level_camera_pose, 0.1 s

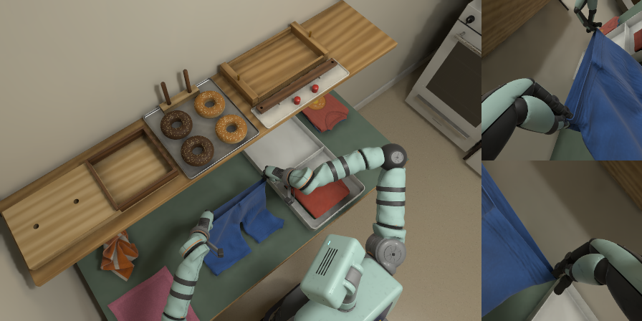R 90 1246 550, -21 97 16, -78 -26 57, 0, tips 12 60 95, 18 42 103, 5 28 99. L -115 1245 389, 2 96 28, -15 28 -95, 0, tips 7 -38 103, 18 -38 104, 3 -44 107. Base. Camera 1473, -1 89 45, 100 1 0
R522812387479597516422474557000t500500500i500500500m500500500 L471811347502596528485528405000t500500500i500500500m500500500 B500500500

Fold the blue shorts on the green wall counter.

R523805385470593522425463555000t506514488i497481489m501498499 L470805344503592539488539409000t510465477i495523485m502517490
